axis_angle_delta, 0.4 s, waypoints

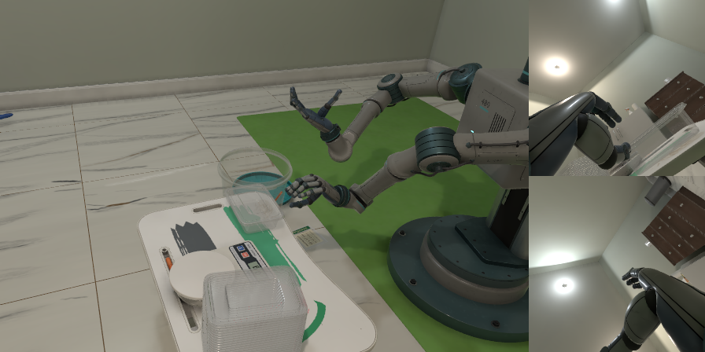R 523 -302 547, -2 -6 100, 98 -21 1, 93, tips 15 -26 115, 21 119 109, 4 120 113, -13 120 110, -29 115 88. L 634 -31 331, 92 24 -31, -30 -5 -95, 36, tips 15 -22 122, 21 -73 123, 4 -73 123, -13 -74 119, -27 -76 107. Camera 902 923 1002, -16 -84 -52, -99 15 6

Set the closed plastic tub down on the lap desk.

right position: 0.0 0.0 0.0; thumb: 0.0 0.0 0.0; index: 0.0 0.0 0.0; middle: 0.0 -0.1 0.0; ring: 0.0 0.0 0.0; little: 0.0 0.0 0.0
left position: -2.2 -0.7 7.3; rotation: 0.49 -0.58 0.66 0.2; gripper: 3.6; thumb: 0.0 0.1 0.0; index: 0.0 0.0 0.0; middle: 0.0 -0.1 0.0; ring: 0.0 0.0 0.0; little: 0.0 0.0 0.0
